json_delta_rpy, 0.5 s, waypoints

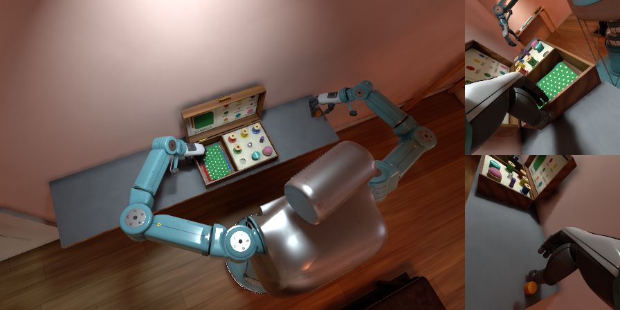R 485 -381 97, 0 0 -100, 67 74 0, 41, tips 15 19 124, 21 75 125, 4 75 125. L 477 234 67, 1 0 -100, -2 100 0, 23, tips 15 -28 124, 21 -66 126, 4 -66 126. Base. Camera 69 347 1136, 32 -23 -92, -40 -91 9

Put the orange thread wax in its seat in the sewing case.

{"right": {"position": {"x": 15.6, "y": -45.7, "z": -50.5}, "rotation": {"roll": -0.2, "pitch": 0.0, "yaw": 0.1}, "grip": 0.43, "thumb": {"thumb_x": 0.1, "thumb_y": -0.3, "thumb_z": 0.0}, "index": {"index_x": 0.0, "index_y": -0.5, "index_z": 0.0}, "middle": {"middle_x": 0.0, "middle_y": -0.1, "middle_z": 0.0}}, "left": {"position": {"x": 0.0, "y": 0.0, "z": -0.4}, "thumb": {"thumb_x": -0.1, "thumb_y": 0.8, "thumb_z": 0.0}, "index": {"index_x": 0.0, "index_y": 0.1, "index_z": 0.0}, "middle": {"middle_x": 0.0, "middle_y": -0.1, "middle_z": 0.0}}}
